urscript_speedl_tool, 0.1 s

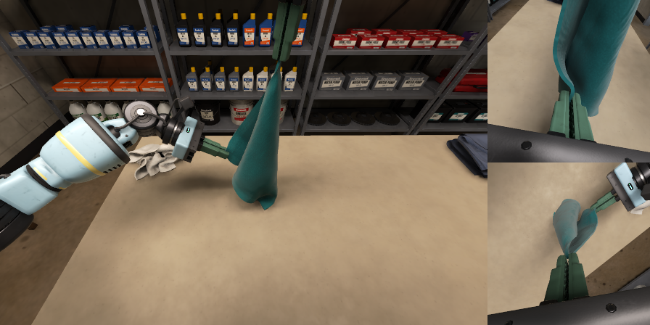R 63 97 351, -8 100 2, -88 -8 47, 3. L -53 348 375, 88 48 -3, -3 0 -100, 3. Base. Head 0 46. Camera 1338, 0 72 70, 100 0 0

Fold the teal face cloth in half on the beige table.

speedl(in_tool([-0.017, -0.044, 0.018, -0.10, 0.07, -0.41]), a=5) # right
rq_move(243) # right
speedl(in_tool([0.037, 0.023, -0.044, 0.03, -0.37, -0.02]), a=5) # left
rq_move(248) # left
set_base([0.000, 0.000, 0.00])
set_head([0.00, 0.00])
